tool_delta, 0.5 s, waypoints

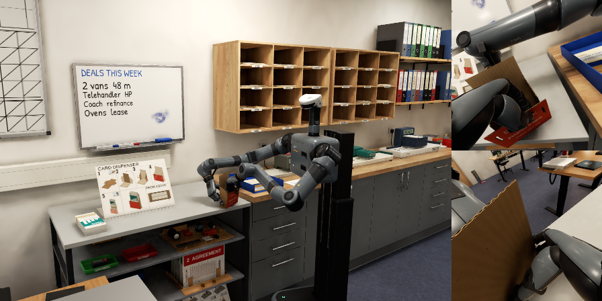R -14 691 2066, 73 68 9, -27 40 -88, 72, tips 17 -13 122, 29 107 123, 6 44 75, -13 40 66. L 56 649 2064, 6 96 27, 80 11 -59, 0, tips 17 -40 123, 24 -52 124, 6 -51 123, -13 -49 121. Base. Camera 1614, 0 19 98, 100 0 0

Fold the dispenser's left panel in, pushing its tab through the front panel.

R500499500500500500499t500500500i500502498m500500500r500499500 L498499507497500498500t504468484i498519491m500507497r500506497 B500500500
